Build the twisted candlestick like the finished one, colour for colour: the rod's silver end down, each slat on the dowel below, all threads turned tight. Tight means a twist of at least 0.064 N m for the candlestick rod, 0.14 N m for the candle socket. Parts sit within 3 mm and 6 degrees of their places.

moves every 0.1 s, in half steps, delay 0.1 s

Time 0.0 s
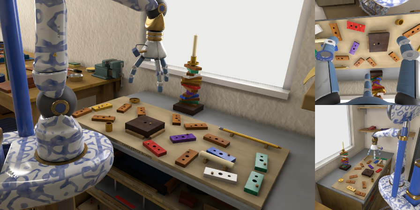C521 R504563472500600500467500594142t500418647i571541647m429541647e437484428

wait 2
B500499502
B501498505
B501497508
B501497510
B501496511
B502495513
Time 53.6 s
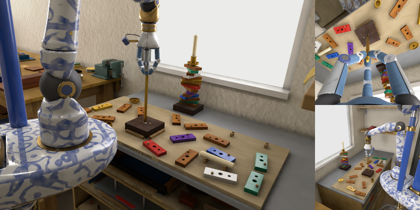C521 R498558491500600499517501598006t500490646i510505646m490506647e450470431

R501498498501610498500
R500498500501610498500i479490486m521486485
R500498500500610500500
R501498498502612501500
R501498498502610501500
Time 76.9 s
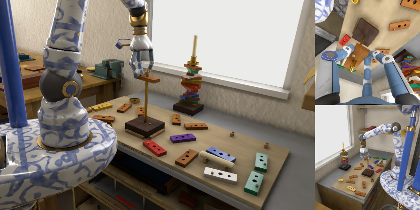C521 R494564501511599488558503581025t500456649i507505647m493504647e454472439

R500580500
R501580498502500501500
R500580500
R500582500502500501500
R500580500502500501500
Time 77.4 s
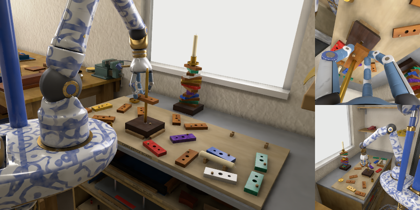C521 R494586501510599489558503582025t500456649i507505647m492504647e460476446

R500578500502500501500
R500570500
R500558500
R500540500
R499524497
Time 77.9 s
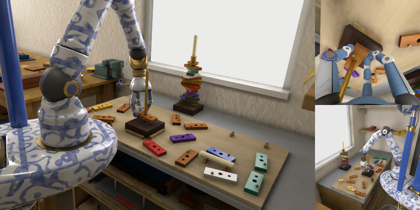C521 R494605501509599490558503581025t500456649i507505647m492504647e468482457

R501516498
R500512500499502497500
R501510503498504496500
R502510501498506496500
hold
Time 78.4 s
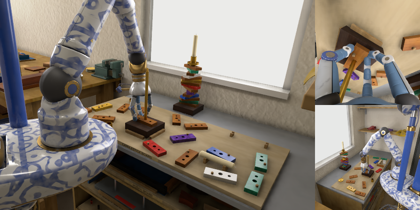C521 R494609501511599489559503580025t500456649i507505647m493504647e468484460

hold
R500504500t500515498i500500499m500500499
Rt500505500i499500500m501500500
Rt500499500i501500500m499500500
Rt500498500
Rt500498500i503500500m498499500
Rt500498500m498500500
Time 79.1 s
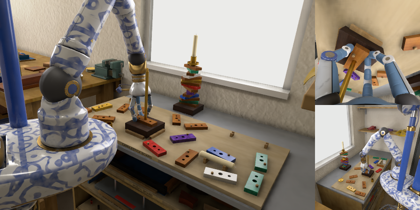C521 R494609501511599488560503580027t500454649i507505647m492505647e468484460

Rt500496499i509504500m493503499
Rt500492498i520510500m484509499
Rt500488498i531516499m476514500
Rt500487498i539521497m473516500
Rt500486499i543524495m476514500
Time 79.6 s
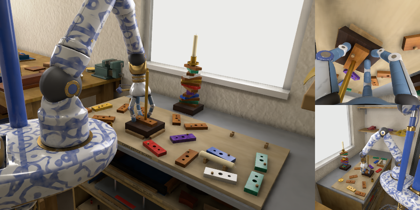C521 R494609501511599488560502580052t500445647i519511645m478512647e468484460

Ri532519496m484510500
Rt500496500i506504501
Rt500501500i492496504
Rt500504500i488494505
Rt500504500
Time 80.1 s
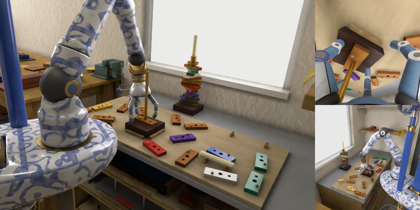C521 R494609501511599488560502580104t500433647i552530645m454527647e468484461

Rt500505500i496498501
Rt500504500
Rt500505500
Rt500504500
Rt500505500
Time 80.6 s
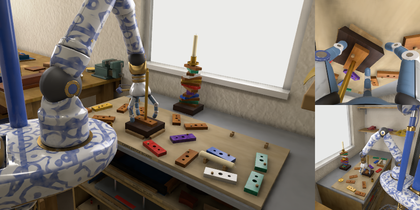C521 R494609501511599488560502580096t500439646i547527646m454527647e468484461

Rt500505500
Rt500504500
hold
hold
R500498500
R500496500
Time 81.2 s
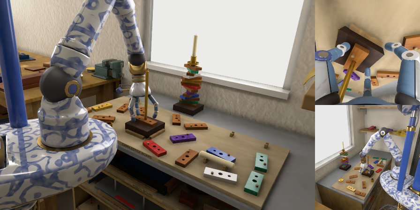C521 R494609501511599488560502580092t500446646i547527646m454527647e468484460

R495488504
R488478511
R478462534500502500500
R479452555500506500500
R501448579499512502500
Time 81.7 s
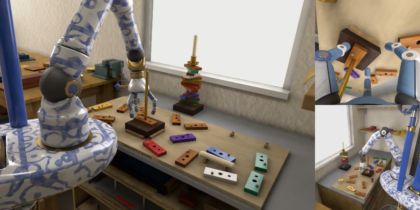C521 R491604505511599488561502579092t500446646i547527646m454527647e466483460

R531450592500518500500e523528534
R566458578500526500500
R594466549500532500500
R609482504503532499500
R614496467503532499500
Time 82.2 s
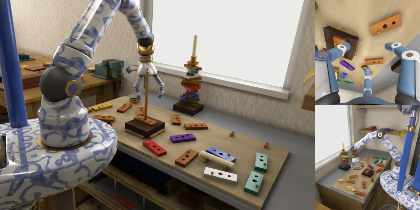C521 R502592524508599485575503566092t500446646i547527646m454527647e471490467

R606504435501532498500
R592506417501534498500
R570506400501534498500
R558506388501538498500
R553508384498538499500
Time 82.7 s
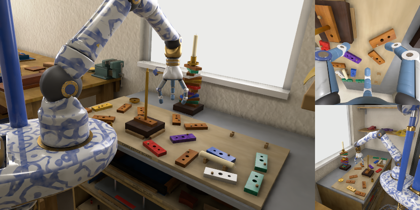C521 R528593507504599485592502540092t500446646i547527646m454527647e481491461

R554510387498538499500
R562512390498536499500
R565514392500532500500
R569516397500530500500
R574516400499530497500
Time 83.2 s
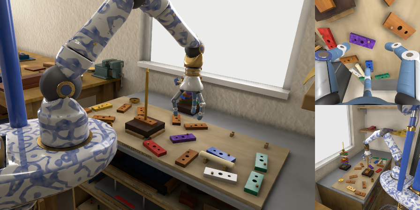C521 R544596477499599484600502507092t500446646i547527646m454527647e487489450

R576516401499530497500
R576516401498530499500
R576518401498530499500
R577518400499530497500
R576516401499528497500
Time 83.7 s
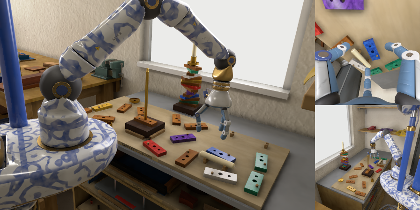C521 R564600451495599485598502479092t500446646i547527646m454527647e499497442

R574516400499526497500
R576518401499526497500
R576518401500524500500
R568516410500520500500
R558514425499514497500
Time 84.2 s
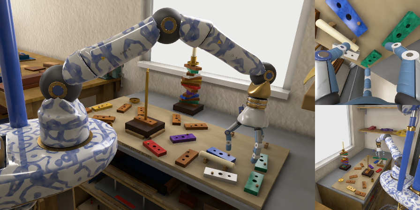C521 R585605425491599486589502455092t500446646i547527646m454527647e514513431

R542510446499510497500
R526506467499506497500
R511502486
hold
R500500500
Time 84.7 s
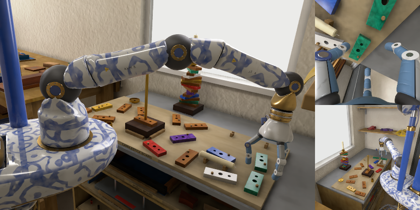C521 R595608412491599487585501447092t500446646i547527646m454527647e521527424

hold
Rt500498500i491494500m509495499
Ri490494502m511493501
Ri494496503m506496503
Ri494497503m506496503
Ri494497502m506496502
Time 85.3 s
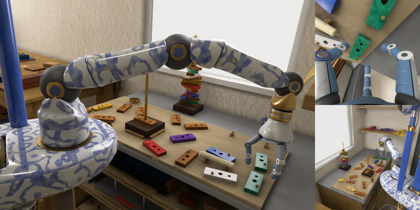C521 R595608412492599487585500448080t500444646i539522649m462522649e521527424

Ri492496501m508495501
Ri491495501m509495501
Ri491495500m509495500
Ri490494500m510494499
Ri490494499m511494498
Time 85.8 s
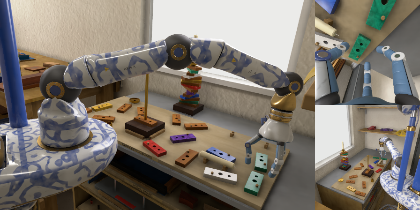C521 R595608412492599487585500448063t500444646i528516650m473515650e521527424

Ri490494498m511494498
Ri489494498m510494498
Ri490494497m510494497
R500500500i491495498m507496498
R502508501
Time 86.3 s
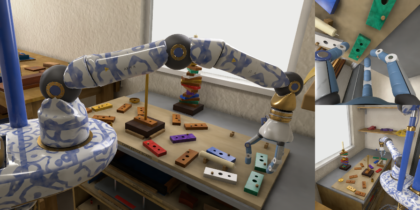C521 R595608412492599487585500448040t500444646i513507648m488506647e521527424

R505520503
R507534504
R506544506
R504540505
R503526502
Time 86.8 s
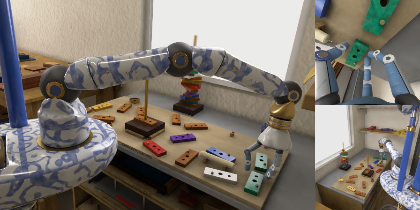C521 R596615413491599487585500447035t500444646i508505647m491505646e522532424

R500512500
hold
R500500500
hold
hold
Rt500513500i499499500m502499500
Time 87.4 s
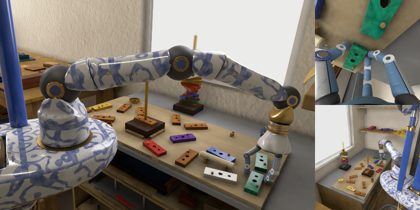C521 R596618413492599487585500448035t500444646i508505647m491505646e523535424

Rt500520500
Rt500519500
Rt500518499i499498499
Rt500519498i498495498m502496499
Rt500519497i497491497m502493498
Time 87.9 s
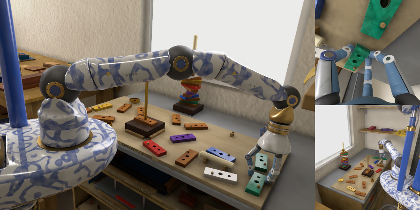C521 R596618413492599487585500448027t500458648i508508648m492507647e523534424

Ri496486496m503489497
Ri495483494m503484495
Ri493483493m505483494
hold
hold
R500490500
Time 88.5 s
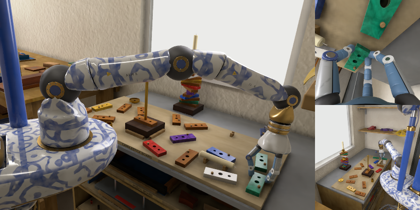C521 R596618413492599487585500448025t500458649i507506648m493506647e523535424

R496474502
R485452512498496499500
R469436525498490499500
R448430543500482500500
R430434557499474502500
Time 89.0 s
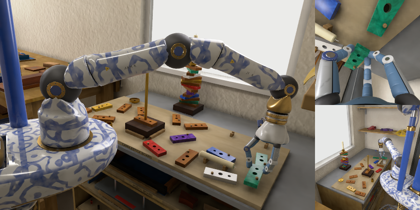C521 R592607417493599486588499452025t500457649i507506647m492505648e516517428

R421438563499466502500e434394524
R419440567501462503500
R419438567501460503500
R419438567499458502500
R422440566498456503500
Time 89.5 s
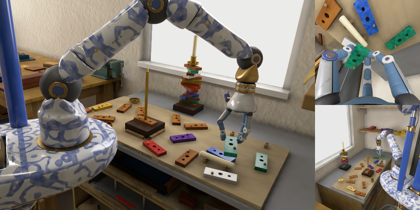C521 R573592432498599484598499480025t500457649i507506647m492505648e501496433

R420438565498454503500
R419438567499452502500
R420438565499452502500
R422438566498452503500
R422438566498452503500
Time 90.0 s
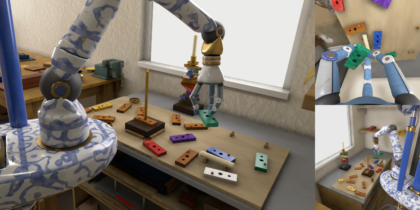C521 R549574451506598483596499527025t500457649i507506647m492505648e475478434

R420438568499450502500
R419438567499450502500
R422438566499450502500
R422440566499452502500
R420438568499452502500
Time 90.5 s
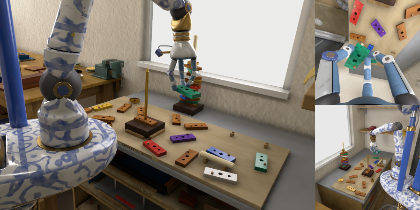C521 R528558468513598486575500567025t500457649i507506647m492505647e455471431

R420438568499454502500
R420438568499456502500
R422438566499458502500
R420438565502462501500
R423440564502466501500
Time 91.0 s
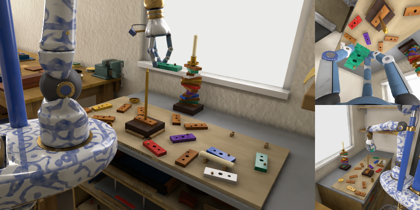C521 R508544483517598490545501589025t500457649i507506647m492505647e446470428

R430446560499470502500
R441454550499476502500
R458466535500484500500
R474478521500490500500
R489490510
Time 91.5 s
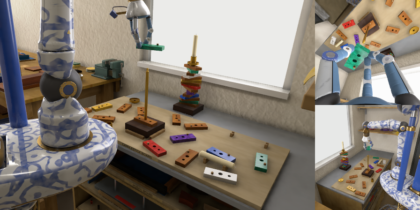C521 R491530498519598495521501598025t500457649i507506647m492505647e443470428

hold
hold
hold
R500510500
R500524500
